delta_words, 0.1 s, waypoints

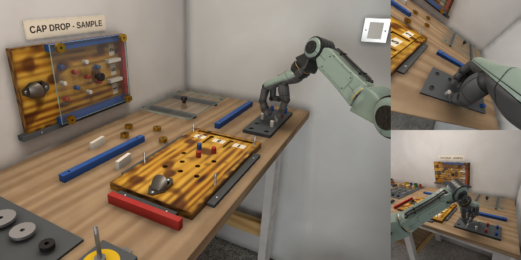R 277 390 1093, 0 100 0, -74 0 68, 23, tips 19 35 149, 31 77 150, 8 78 150, -14 48 80. Base. Camera 455, 0 39 92, 100 0 0

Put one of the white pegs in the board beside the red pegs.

R left 2 down 24 near 2 tipaway 0 open 1t500500500i500501500m500500500r500500500 B501500501
